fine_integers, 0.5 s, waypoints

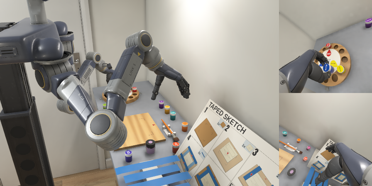R 475 -256 303, 0 0 -100, 100 -1 0, 96, tips 15 -12 123, 21 106 124, 4 106 125, -13 107 122, -28 104 102. L 337 372 106, 0 1 -100, -83 -56 0, 23, tips 15 -27 124, 24 -65 126, 6 -64 125, -10 -41 58, -21 -40 52. Base. Camera 188 -998 673, 21 89 -41, 97 -24 -2
47463,-25620,30335,-22298,-22108,-14,9600,1495,-1205,12306,2111,10565,12424,395,10633,12532,-1254,10668,12163,-2815,10436,10223,33745,37152,10644,-27687,14733,81,2279,1506,-2689,12433,2411,-6492,12576,611,-6444,12506,-973,-4093,5784,-2119,-3969,5225,0,0,0

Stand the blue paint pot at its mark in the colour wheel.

47401,-25629,30383,-22305,-22106,-6,9600,1492,-1200,12307,2112,10562,12425,393,10631,12533,-1256,10666,12164,-2816,10434,10224,33985,49279,8885,-27658,14713,61,796,1687,-4133,12028,2221,-5576,12273,597,-5844,12301,-1066,-4370,5532,-2158,-4174,5113,-1,26,-3
